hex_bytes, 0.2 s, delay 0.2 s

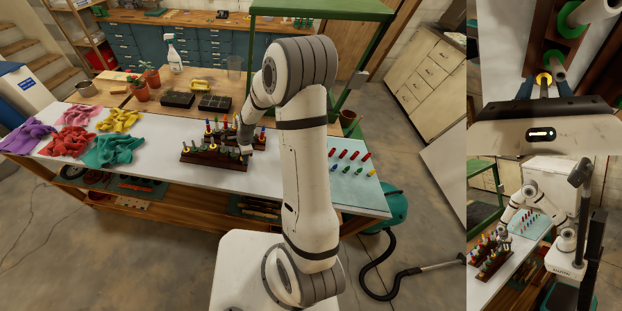R 48 658 505, 0 100 0, -21 0 98, 46. Base. Camera 707, 0 79 62, 100 0 0

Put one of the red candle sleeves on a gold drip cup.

7EA7F460B7FF7FF80EB1A800800800
